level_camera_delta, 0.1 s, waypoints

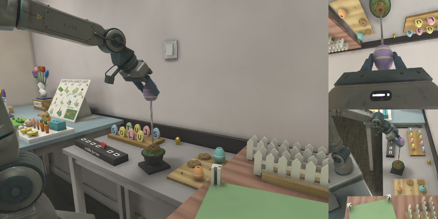R -55 82 769, 47 76 46, -70 0 72, 54. Base. Camera 381, -1 19 98, 100 4 0

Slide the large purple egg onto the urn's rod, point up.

R500583500500500500491 B501500500
